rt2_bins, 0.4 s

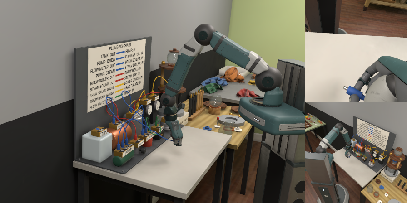R 374 -258 74, -9 -50 -86, -18 86 -48, 2, tips 17 34 106, 18 57 108, 7 46 62. Base. Camera 965 1376 777, -26 -93 -27, -97 25 6

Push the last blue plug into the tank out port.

0 151 154 169 91 53 100 255 128 128 128 128 128 128 128 128 128 128 128 128
